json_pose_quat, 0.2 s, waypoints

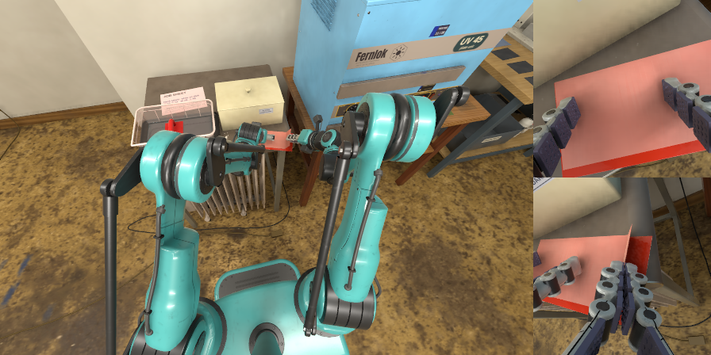R 620 -252 29, 69 30 -66, -25 -75 -61, 0. L 676 -132 16, 60 -23 -76, -37 -93 -1, 91. Camera 39 -16 765, 49 -11 -86, -22 -97 0
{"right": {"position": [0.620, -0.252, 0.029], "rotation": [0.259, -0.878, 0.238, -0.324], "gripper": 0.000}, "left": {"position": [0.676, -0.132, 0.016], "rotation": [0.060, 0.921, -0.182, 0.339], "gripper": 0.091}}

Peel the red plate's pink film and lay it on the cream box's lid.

{"right": {"rotation": [0.260, -0.878, 0.238, -0.324]}, "left": {"position": [0.676, -0.133, 0.019], "rotation": [0.064, 0.923, -0.180, 0.335], "gripper": 0.097}}
